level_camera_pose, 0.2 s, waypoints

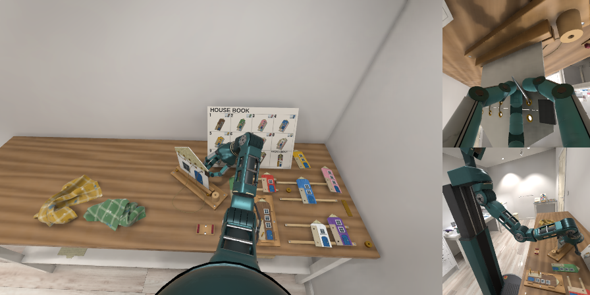R -57 625 474, -74 66 -15, -16 -38 -91, 8, tips 0 -9 153, 17 10 152, -8 4 153. Base. Camera 755, 0 72 69, 100 0 0
R486656369426566485484462409008t500500500i500500500m500500500 B500500500

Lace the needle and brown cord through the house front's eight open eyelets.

R486657368426566485484462409008m501500500
